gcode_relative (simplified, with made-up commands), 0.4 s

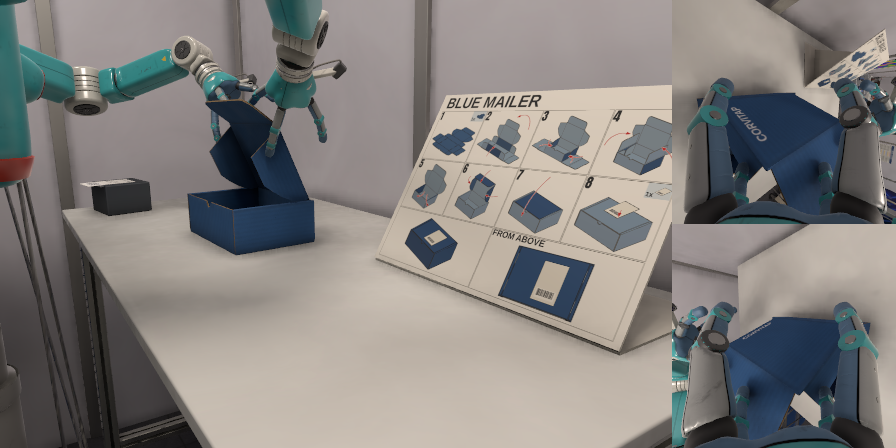R 539 -78 224, 24 71 -66, -66 -38 -65, 126, tips 0 -73 123, 73 0 123, 0 74 123, -73 0 123. L 537 94 225, 24 -70 -67, 66 -38 65, 126, tips 0 73 123, 73 0 123, 0 -74 123, -73 0 123. Base. Camera 74 -947 244, 54 82 -21, 83 -55 -2

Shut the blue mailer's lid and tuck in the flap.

T1 G91 G1 X-26.6 Y0.0 Z-12.2 A0.0 B-6.7 C0.1 S125.6
T1 M100 (middle) 0.0 -1.1 0.5
T2 G91 G1 X-26.7 Y0.2 Z-11.8 A0.0 B-6.5 C-0.4 S126.1
T2 M100 (middle) 0.0 0.3 1.0
